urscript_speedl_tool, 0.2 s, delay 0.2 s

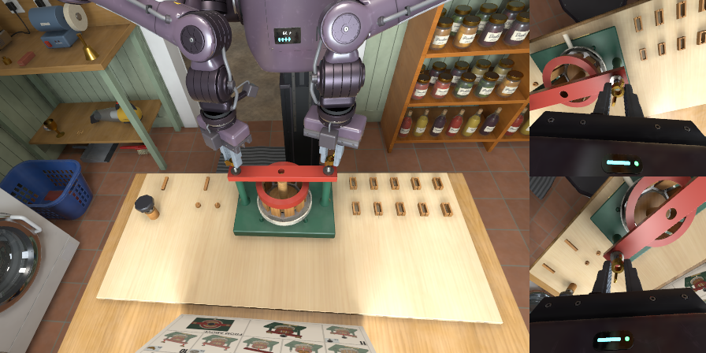R -130 502 441, 0 100 0, 76 0 -65, 19. L 93 501 423, 0 100 0, 90 0 -44, 19. Base. Camera 728, -9 79 61, 99 11 0

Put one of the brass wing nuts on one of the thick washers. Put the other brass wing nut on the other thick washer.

speedl(in_tool([0.000, -0.003, 0.029, 0.00, 0.00, 0.00]), a=5) # right
rq_move(255) # right
speedl(in_tool([0.002, -0.008, 0.028, 0.00, 0.00, 0.00]), a=5) # left
rq_move(254) # left
set_base([0.000, 0.000, 0.00])
